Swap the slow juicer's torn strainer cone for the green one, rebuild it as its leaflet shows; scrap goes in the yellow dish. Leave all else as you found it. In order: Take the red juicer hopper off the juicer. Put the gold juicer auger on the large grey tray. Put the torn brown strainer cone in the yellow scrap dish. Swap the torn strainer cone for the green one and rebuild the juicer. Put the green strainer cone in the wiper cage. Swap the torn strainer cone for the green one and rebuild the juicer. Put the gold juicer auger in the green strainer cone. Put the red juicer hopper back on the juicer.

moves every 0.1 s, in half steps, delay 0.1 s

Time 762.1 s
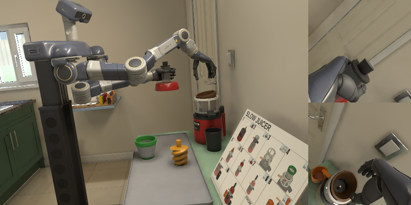C512 R561533564500600500596500528064t515509625i521588626m504588625r487590622l473590609e480513512 L527524605597500474474504404005t516472622i523449624m504455621r488450622l472446608e404537555

R498500500l499506497 Lt500478494i495512496l502504499
Rt500498500i500501500
R497502503500494498500t500491499i500506500m500509500r500509500l499508496 Li495514494
R497508503499488496500t500484495i500516495m500517497r500517497l500512494 Li498518492
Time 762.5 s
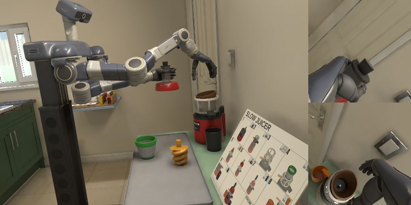C512 R561533564500600500596500529084t515497624i521597625m504596625r488597621l472597606e480513511 L527524605597500474474504404007t516472621i520446625m504455621r488450622l473446608e404537555

R497514503499478494500t500482493i500518492m500518494r500516495l500515491
R497518505497470495500m500512495r500512495l500511492 Li498515494
R497524505496464493500i500506497r500506497 Li494510496
R498524507496464493500 Li496512495
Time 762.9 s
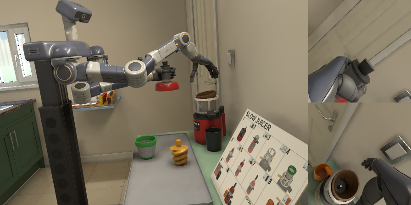C512 R561536565504600499589497546096t515478618i521615618m504616620r487616617l472612597e479516510 L527524605597500474474504404006t516472621i520449624m504455621r488450622l473446608e404537555

R499522504496464493500 Li500515494
R497524505496464493500
R497524505498464492500
R497524505498464492500 Lt500479495i502516493
